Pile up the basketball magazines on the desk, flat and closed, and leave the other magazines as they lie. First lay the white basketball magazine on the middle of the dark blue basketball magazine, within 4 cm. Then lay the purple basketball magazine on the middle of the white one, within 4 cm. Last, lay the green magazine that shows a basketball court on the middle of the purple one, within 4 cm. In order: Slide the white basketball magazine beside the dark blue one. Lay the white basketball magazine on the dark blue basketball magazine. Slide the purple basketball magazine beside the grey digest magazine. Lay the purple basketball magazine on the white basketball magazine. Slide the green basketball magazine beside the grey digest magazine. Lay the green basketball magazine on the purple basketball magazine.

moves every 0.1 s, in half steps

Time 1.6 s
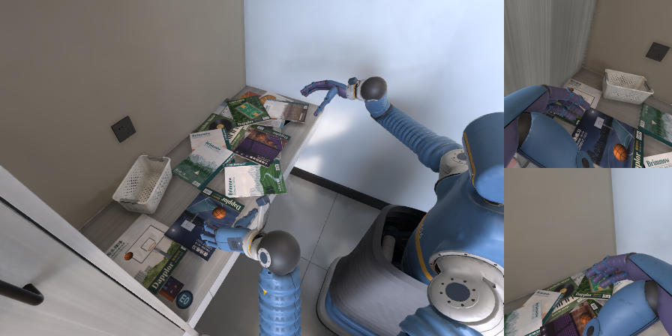C548 R560634463419558489477486596116t515473639i523611642m506611642r489611637e675683517 L486650338493560579597484520116t515527639i523389642m506389642r489389637e526702214

R503496499 L503496499
R503488499e478522490 L504486499
R505470498e446544473 L504468499e499490515
R505454498501500503500e429550456 L504452499501500503500e502480520
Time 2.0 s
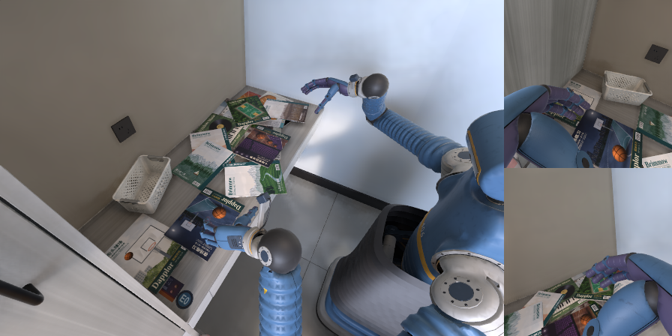C548 R560630463419557489477486596116t515473639i523611642m506611642r489612637e669687515 L486645337493560580597484520116t515527639i523389642m506389642r489389637e526700215

R504452499e427548447 L504452499e506476519
R502464501e429548441 L503462499e507478515
R499480502499502497500e426556438 L499480502498500499500e504492518
R497498503e434558445 L499498504499500497500e500508517
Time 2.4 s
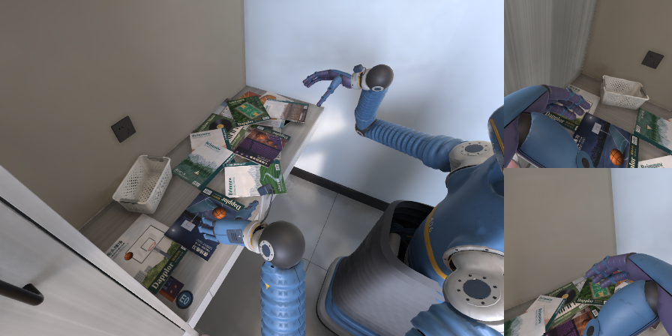C548 R560623463419557489477486596116t515473639i523611642m506611642r489612637e654696503 L486639337493560580597484520116t515527639i523389642m506389642r489389637e527695219

Re464540468 Le498512512
hold
R504494499
hold
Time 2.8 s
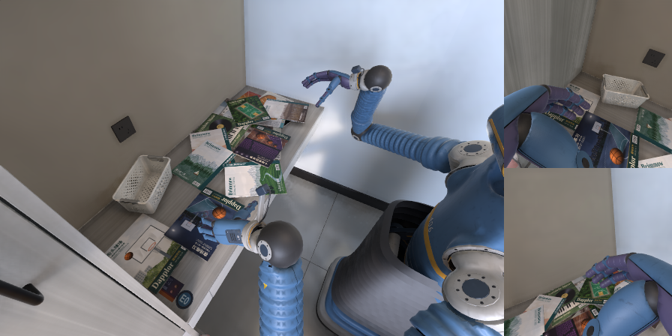C548 R560624463419558489477486596116t515473639i523611642m506611642r489612637e649700500 L486640338493560580597484520116t515527639i523389642m506389642r489389637e527697220

Lt503499501i500498500
L502496501t526482505i501487496m500492500r500498500
Lt561445496i502477490m499478498r498486497
Lt569408473i503463479m499458490r496468490
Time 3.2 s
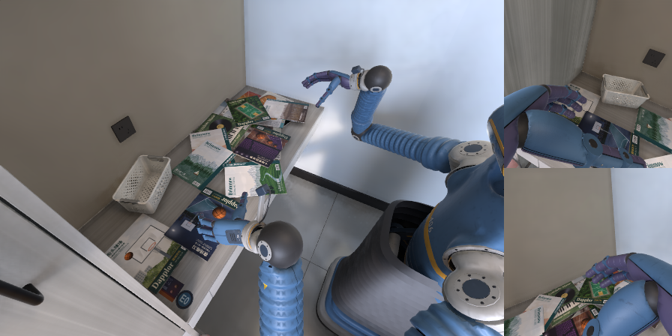C548 R560624463419558489477486596116t515473639i523611642m506611642r489612637e649700500 L486640338493560580597484520106t563492641i525370635m506373641r488379636e527697220

Lt535389450i503466476m498453480r494460482
R502496501 Lt486406450i502478482m499470483r495470483
Li501491490m499486489r496482486
Lt477479490i500496495m500492493r498491491
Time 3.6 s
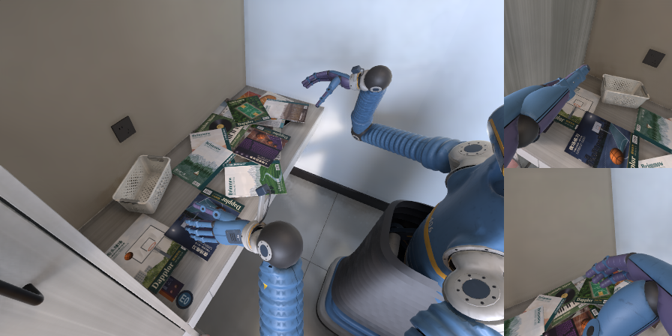C548 R560624463419558489477486596116t515473639i523611642m506611642r489612637e649700500 L486640337493560580597484520031t568383585i527341613m504332622r482340615e527697220

Lt491494498r499496495
Rt503502501i500502500
Rt526519505i501513496m500508500r500502500 Lm500498497
Rt561555496i502523490m499522498r498514497
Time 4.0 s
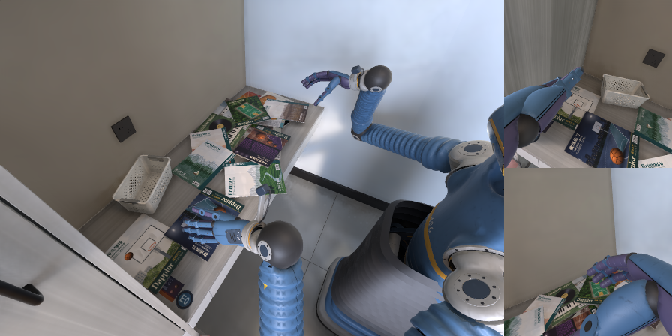C548 R560624463419558489477486596116t532483642i524619640m506616642r489613637e649700500 L486640338493560580597484520031t562380584i527340611m504328618r482338612e527697220

Rt569592473i503537479m499542490r496532490
Rt535611450i503535476m498546480r494543479 Lm500498498
Rt486594450i502522482m499530483r495530483 Lm500498498
Rt470554470i501510489m499514489r496517486 Lm500498497
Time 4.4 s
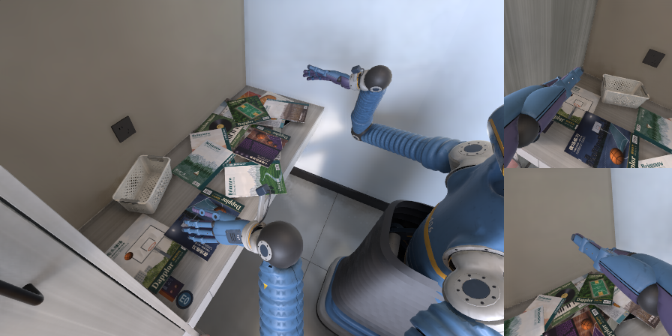C548 R560624463419558489477486596038t578609589i527658615m504665624r483658618e649700500 L486640338493560580597484520031t562380584i527340611m504327617r482337612e527697220

Rm500506494r498507493 Lm500498497
Rt491506498m500505495 Lm500498497
R500502494503496499500m500504496e511500506 L495502502497502501500m500498498
R492516474505492498500e533482520 L477516505492506506500
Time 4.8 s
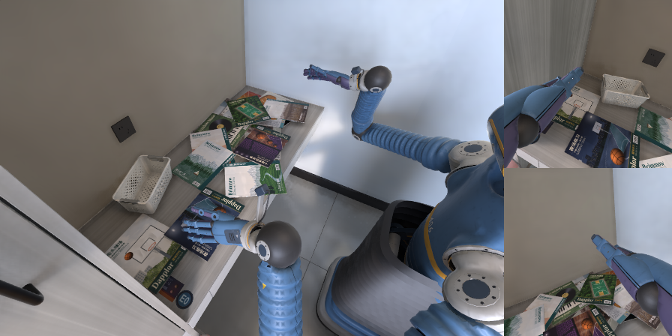C548 R559625462420558488475485596032t563620584i527661611m504672618r482663612e649700500 L485641338494561579597485519031t562380584i527340611m504328618r482337612e527697220

R483534452511486493500t495502500e548464534 L454534509484510509500m500498497
R476548430516480491500e527476520 L431552516479514512500m500498497
R469562413517476487500t499500500e492502497 L415568519474518514500m500500499
R464566405517474487500t503499500e471518481 L406574520471518515500m500501501
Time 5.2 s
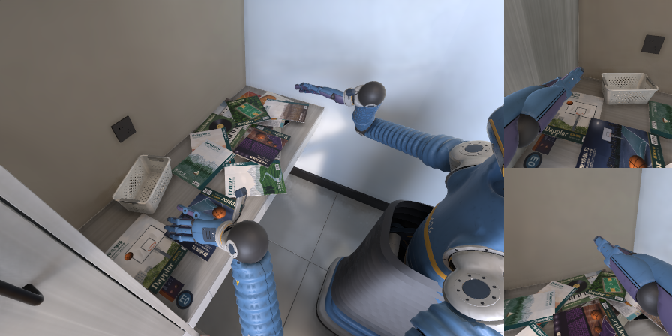C548 R553637446427566485461477589030t559621584i527661611m504672617r482663612e653695504 L469654340497573568599496510032t562380584i527340611m504327616r482337612e527697220

R462564402519472488500e464520477 L405574517471518517500
R464566405519472488500e460520475 L406576520471520517500
R465566405520472486500e456518474 L408576521471520517500
R464566405520472486500e451518470 L407576523471518517500
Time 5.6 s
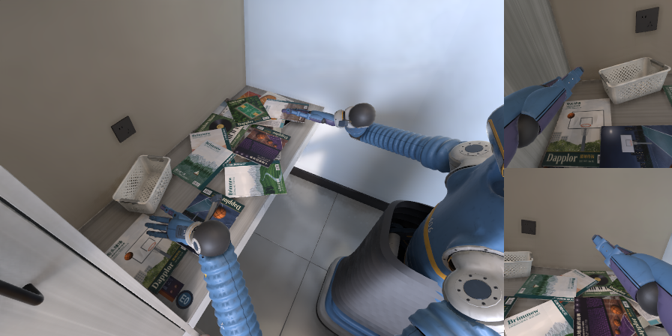C548 R545653425437576482441470575031t562620584i527661611m504672617r482663612e644698499 L449672344497586551600508494031t562380584i527340611m504327617r482337612e525697224

R464564405519474488500e450518468 L406576520470518519500
R464566405519474488500e449518465 L406576520470520519500
R464566403519472488500e447516462 L408576521471520517500
R464566403519472488500e446514460 L407576523471518517500
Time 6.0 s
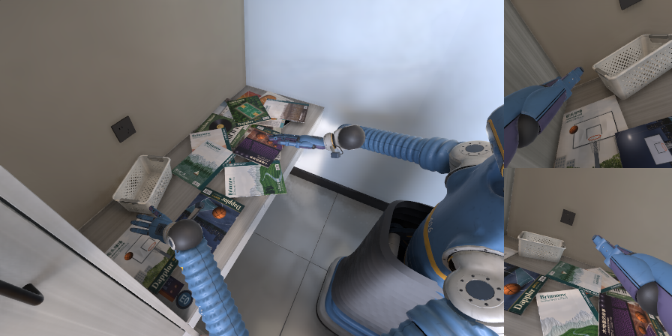C548 R537668405449584482425466557031t562620584i527661611m504672617r482663612e632701491 L428689347492594532596516476031t562380584i527340611m504327617r482337612e521697233

R464566405519474488500e445512457 L409578523470518519500
R464566405519474488500e443508452 L409578523470520519500
R464566403519474488500e443508452 L414576523473518518500
R462566402519474488500e441508450 L424572522478514514500
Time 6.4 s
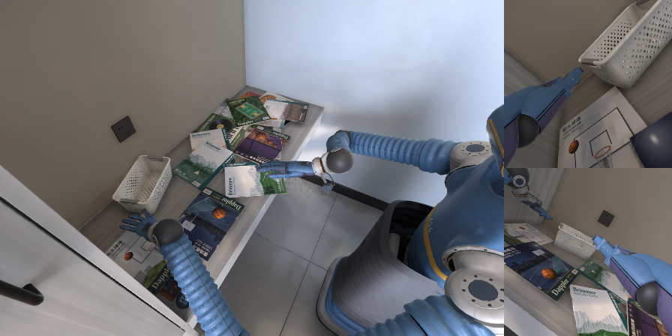C548 R529683384460591487413467537031t562620584i527661611m504672617r482663612e620702482 L408707351484598513589520460031t562380584i527340611m504327617r482337612e516696244

R462566402520472486500e441506445 L435566522485510512500
R464566403520472486500e441504443 L445564523
R464566403517474487500e442502442 L454560522499502504500
R462568404517474487500e443502438 L464552519499500502500
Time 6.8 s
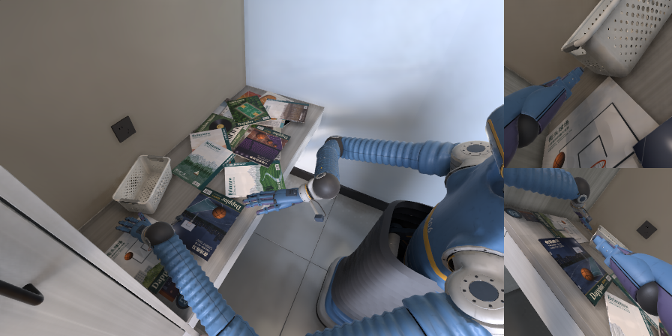C548 R521699364473596494405474514031t562620584i527661611m504672617r482663612e606702470 L397721355482598509587520455031t562380584i527340611m504327617r482337612e514698255

R459566411517474489500e450502438 L476534515
R457566430513480492500e462506446 L488514509
R455568452508488494500e477514458
R452568475503494497500e492522470
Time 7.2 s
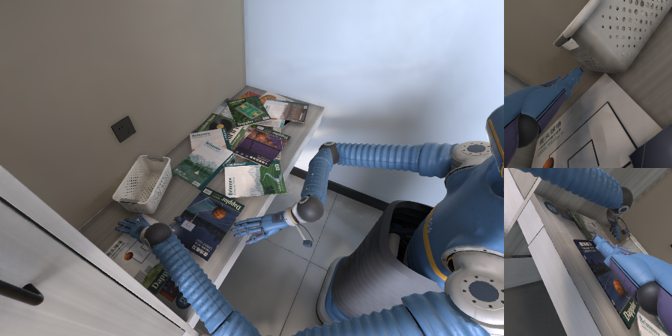C548 R512714350480598500402480499031t562620584i527661611m504672617r482663612e597702459 L394725357481598509587521456031t562380584i527340611m504327617r482337612e514699259

R452562492500498500500e501526479
R458552500e505526485
R470540502e504520489
R487518502
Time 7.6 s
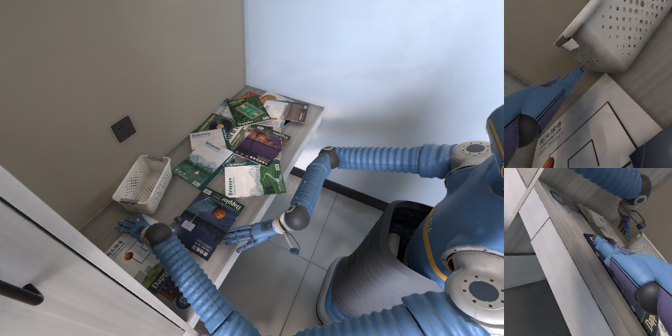C548 R503725350480598500402480499031t562620584i527661611m504672617r482663612e597707455 L394725356481598509587521456031t562380584i527340611m504327617r482337612e514699259

R497500501
R501494503
hold
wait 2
R504494501 L504492501
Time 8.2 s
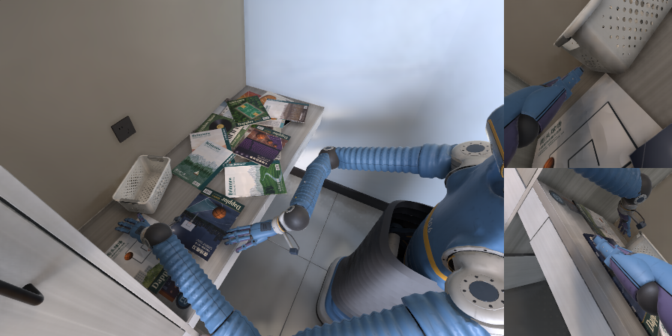C548 R503725350479598500402479499031t562620584i527661611m504672617r482663612e597707455 L394725357481598509587521456031t562380584i527340611m504327617r482337612e514699259

R504492501 L506490502
hold
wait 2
R502498501 L502496501
R504502501 L502500501
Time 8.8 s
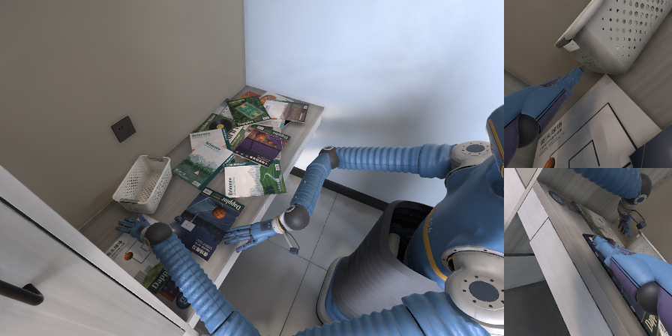C548 R503725350479598500402479499031t562620584i527661611m504672617r482663612e598707455 L394725357481598509587521456031t562380584i527340611m504327617r482337612e514699259

R504506501 L502504501
R504508501 L502504501
R502508501 L502504501
R502508501 L500504500
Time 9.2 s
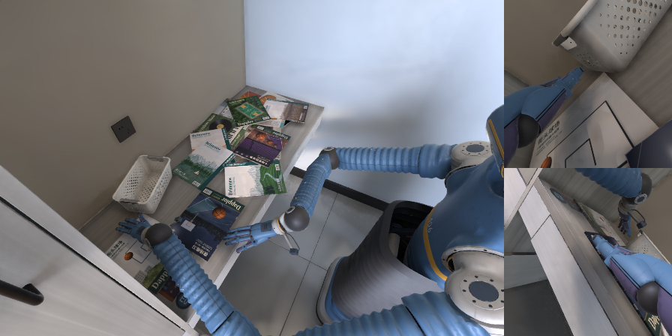C548 R504727350479598500402479499031t562620584i527661611m504672617r482663612e598708455 L394726357481598509587521456031t562380584i527340611m504327617r482337612e514700259

R504510501 L500504500
R504510501 L502504501
R504508501 L502504501
R502508501 L502506501
